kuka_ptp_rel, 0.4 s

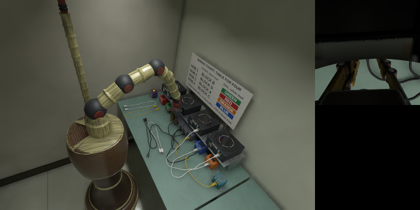R joints -15 58 5 87 -1 27 8, 669 175 44, 4 0 -100, 13 -99 0, 41. Torso joints 378. Base. Camera 124 -779 1164, 27 71 -65, 95 -30 7

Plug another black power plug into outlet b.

PTP_REL {A1 -0.04, A2 -0.21, A3 -0.02, A4 0.12, A5 0.00, A6 0.10, A7 0.04}
GRIP(50.1)
